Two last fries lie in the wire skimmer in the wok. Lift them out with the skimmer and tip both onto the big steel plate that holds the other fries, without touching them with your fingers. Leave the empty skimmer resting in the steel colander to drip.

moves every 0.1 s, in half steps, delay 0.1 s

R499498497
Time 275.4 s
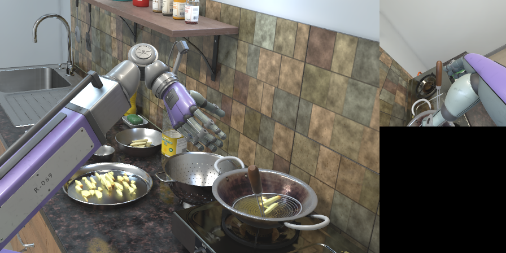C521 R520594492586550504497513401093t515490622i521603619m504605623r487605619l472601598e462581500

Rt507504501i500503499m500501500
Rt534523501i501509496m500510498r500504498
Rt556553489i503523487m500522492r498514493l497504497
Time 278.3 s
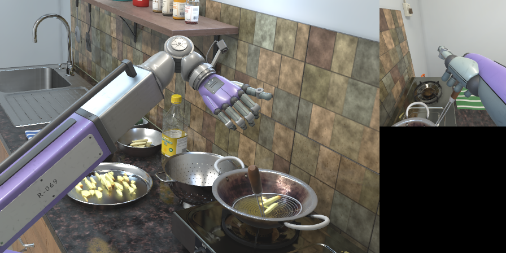C521 R541592495566575499526476406000t563596580i522565604m505567609r488562604l471557591e483575504

R536500496471482521500
R532504494471482521500
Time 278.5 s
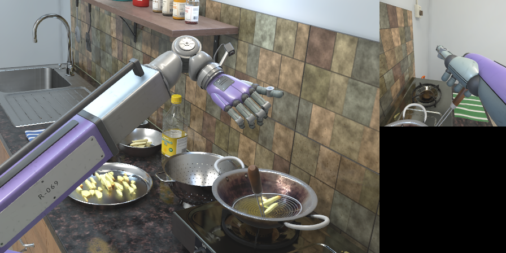C521 R544592495561579495533468411000t564596580i522566604m505567609r488562604l471557591e487574505

R530506494471480521500
R527508491472480520500
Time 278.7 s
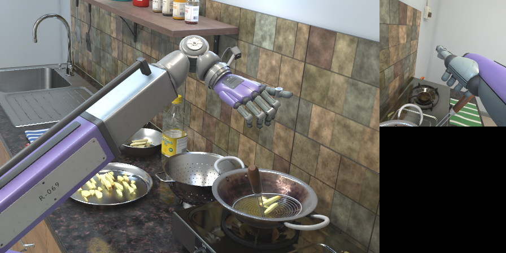C521 R548593494555583490542462417000t564596580i522566604m505567609r488562604l471557591e490574504

R523510489472482520500
R519512488471482521500
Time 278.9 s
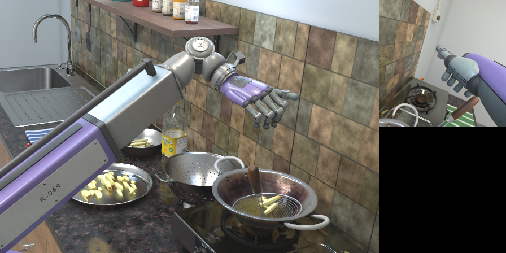C521 R550594493550586485550458424000t564596580i522566604m505567609r488562604l471557591e492575504

R517514487471482521500
R514516486471480521500
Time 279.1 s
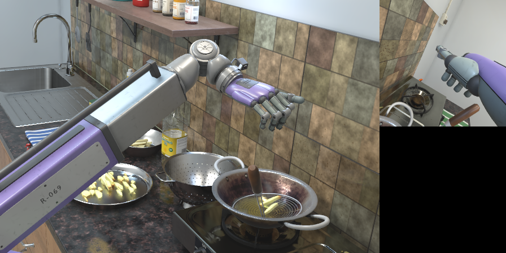C521 R552595492544587479558455432000t564596580i522566604m505567609r488562604l471557591e494576503

R510518484471480521500
R506520483471482521500
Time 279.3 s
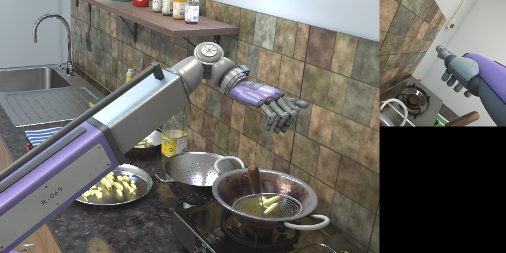C521 R553597491539588473566453442000t565596580i522566604m505567609r488562604l471557591e496577502

R505522481472482520500
R504524478469482521500
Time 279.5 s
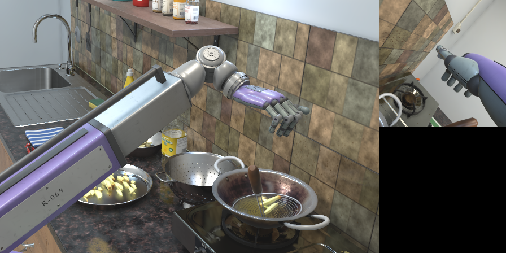C521 R554599489534588466573452451000t565596580i522566604m505567609r488562604l471557591e496579501

R500526477469482521500
R495528477471482521500
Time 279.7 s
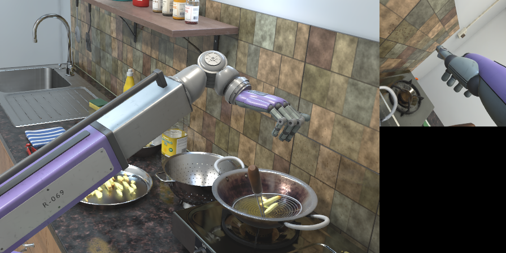C521 R554602486530586459579453461000t565596580i522566604m505567609r488562604l471557591e497582500

R492532474471482521500
R489534473471482521500
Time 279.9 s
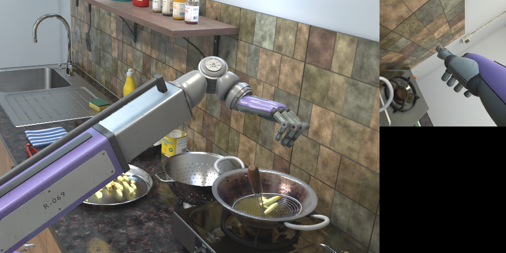C521 R554605484527583452585456471000t565596580i522566604m505567609r488562604l471557591e496585498

R487534472471482521500
R484536469471482521500
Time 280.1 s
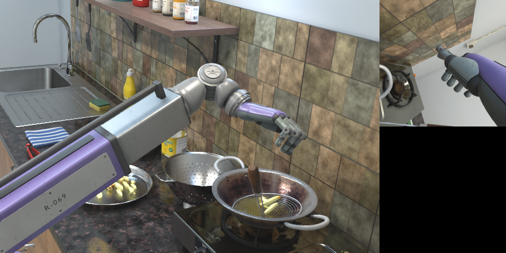C521 R553609481524580445590460481000t565596580i522566604m505567609r488562604l471557591e495588496

R482538468472482520500
R481536470474484518500
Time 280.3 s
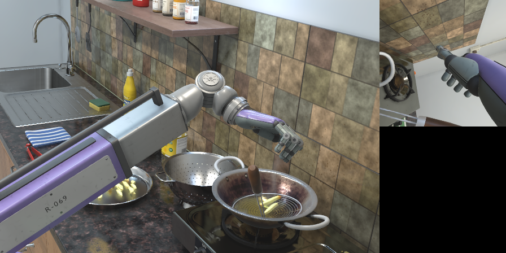C521 R551612478522575438593465490000t565596580i522566604m505567609r488562604l471557591e494592494

R484530475479488516500
R486520480485490512500
